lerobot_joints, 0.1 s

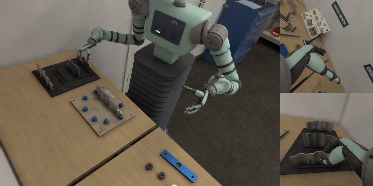R joints -24 3 38 120 -151 74 167, 266 -421 55, 36 46 -82, 79 -62 0, 15, tips 13 27 104, 18 54 105, 4 55 105. L joints -15 38 16 138 59 -47 125, 401 302 323, 64 -76 8, -72 -57 39, 81, tips 13 10 103, 18 -89 104, 3 -89 105. Torso joints 374. Base. Camera 1024 418 854, -66 -34 -68, -58 80 17
{"right_j1.pos": -24.4, "right_j2.pos": 2.9, "right_j3.pos": 37.9, "right_j4.pos": 119.8, "right_j5.pos": -151.0, "right_j6.pos": 74.1, "right_j7.pos": 167.3, "right_grip.pos": 18, "right_thumb_x.pos": 13.2, "right_thumb_y.pos": 27.1, "right_thumb_z.pos": 103.7, "right_index_x.pos": 18.0, "right_index_y.pos": 53.8, "right_index_z.pos": 105.0, "right_middle_x.pos": 3.7, "right_middle_y.pos": 55.2, "right_middle_z.pos": 104.8, "left_j1.pos": -14.6, "left_j2.pos": 37.9, "left_j3.pos": 16.1, "left_j4.pos": 137.7, "left_j5.pos": 59.4, "left_j6.pos": -46.6, "left_j7.pos": 125.1, "left_grip.pos": 100, "left_thumb_x.pos": 12.7, "left_thumb_y.pos": 10.3, "left_thumb_z.pos": 103.3, "left_index_x.pos": 17.8, "left_index_y.pos": -89.0, "left_index_z.pos": 104.3, "left_middle_x.pos": 3.4, "left_middle_y.pos": -89.5, "left_middle_z.pos": 105.3, "t1.pos": 373.9, "forward.pos": 0.0, "left.pos": 0.0, "turn_left.pos": 0.0}

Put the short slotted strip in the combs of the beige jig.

{"right_j1.pos": -24.3, "right_j2.pos": 2.0, "right_j3.pos": 37.4, "right_j4.pos": 119.1, "right_j5.pos": -151.3, "right_j6.pos": 72.8, "right_j7.pos": 166.5, "right_grip.pos": 14, "right_thumb_x.pos": 13.2, "right_thumb_y.pos": 28.1, "right_thumb_z.pos": 104.7, "right_index_x.pos": 18.0, "right_index_y.pos": 49.8, "right_index_z.pos": 106.0, "right_middle_x.pos": 3.7, "right_middle_y.pos": 51.2, "right_middle_z.pos": 105.8, "left_j1.pos": -14.7, "left_j2.pos": 37.9, "left_j3.pos": 16.2, "left_j4.pos": 137.7, "left_j5.pos": 59.4, "left_j6.pos": -46.6, "left_j7.pos": 125.1, "left_grip.pos": 100, "left_thumb_x.pos": 12.7, "left_thumb_y.pos": 10.2, "left_thumb_z.pos": 103.3, "left_index_x.pos": 17.8, "left_index_y.pos": -89.0, "left_index_z.pos": 104.3, "left_middle_x.pos": 3.4, "left_middle_y.pos": -89.4, "left_middle_z.pos": 105.3, "t1.pos": 373.9, "forward.pos": 0.0, "left.pos": 0.1, "turn_left.pos": 0.0}
